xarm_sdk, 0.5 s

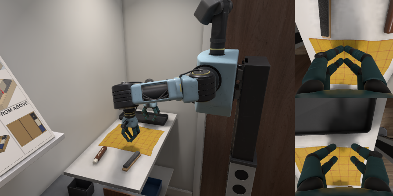R 443 -183 75, 0 0 -100, -100 -4 0, 34, tips 19 -25 131, 19 25 131, -19 25 131, -19 -25 131. L 453 80 72, 0 0 -100, 100 3 0, 0, tips 19 7 131, 19 -7 131, -19 -7 131, -19 7 131. Base. Camera -36 970 702, 37 -85 -37, -92 -39 -3
right.set_servo_cartesian([443.2, -182.5, 75.4, 179.9, -0.1, -87.9])
right.set_gripper_position(259)
right.move_thumb(18.6, -25.2, 130.7)
right.move_index(18.6, 25.0, 131.3)
right.move_middle(-18.6, 24.8, 131.3)
right.move_ring(-18.6, -24.7, 131.3)
left.set_servo_cartesian([452.8, 79.9, 72.4, -179.9, 0.0, 92.0])
left.set_gripper_position(0)
left.move_thumb(18.6, 7.4, 130.8)
left.move_index(18.6, -6.9, 130.8)
left.move_middle(-18.6, -7.2, 131.1)
left.move_ring(-18.6, 7.3, 131.3)
base.move(0.0, 0.0, 0.0)

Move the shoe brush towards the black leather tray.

right.set_servo_cartesian([443.4, -182.9, 75.1, 179.9, 0.0, -87.9])
right.set_gripper_position(261)
right.move_thumb(18.6, -24.7, 130.7)
right.move_index(18.6, 25.3, 131.4)
right.move_middle(-18.6, 24.9, 131.5)
right.move_ring(-18.6, -24.9, 131.5)
left.set_servo_cartesian([431.3, 121.9, 71.7, -180.0, 0.1, 89.4])
left.set_gripper_position(62)
left.move_thumb(18.5, 16.9, 131.0)
left.move_index(18.6, -15.7, 130.9)
left.move_middle(-18.6, -15.7, 130.8)
left.move_ring(-18.6, 15.3, 131.1)
base.move(0.0, -0.1, 0.0)
